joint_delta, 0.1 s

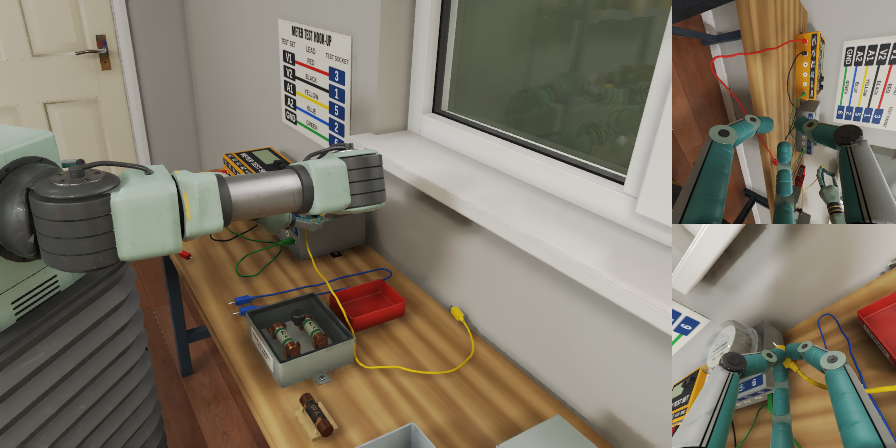R joints 87 43 -110 128 71 -138 -29, 549 -290 908, 77 -47 -43, -53 -8 -85, 4, tips 0 -6 142, 11 3 145, -12 2 146. L joints 16 52 -9 106 -114 54 -13, 566 302 880, 71 -56 -42, 57 11 82, 28, tips 0 22 146, 19 -11 146, -19 -11 147. Torso joints 299. Base. Camera -374 -677 1397, 84 31 -45, 35 -94 0

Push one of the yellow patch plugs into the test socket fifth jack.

R531306463354717397672498t500508495i477492486m525494485 L500501501501501500500499t500499500i500500500m500500500 B500500500
